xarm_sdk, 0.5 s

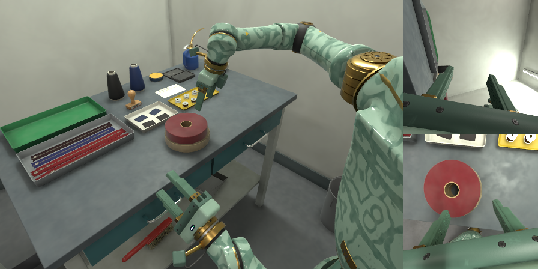R 460 -458 142, 24 -14 -96, -44 -90 2, 76. L 546 -115 115, 69 -65 32, -41 0 91, 60. Camera 466 271 556, 0 -80 -61, -100 0 0
right.set_servo_cartesian([459.8, -457.6, 142.5, 178.8, -16.0, -25.6])
right.set_gripper_position(587)
left.set_servo_cartesian([546.3, -115.1, 115.3, 70.8, -15.5, 52.0])
left.set_gripper_position(465)

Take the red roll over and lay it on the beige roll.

finish()
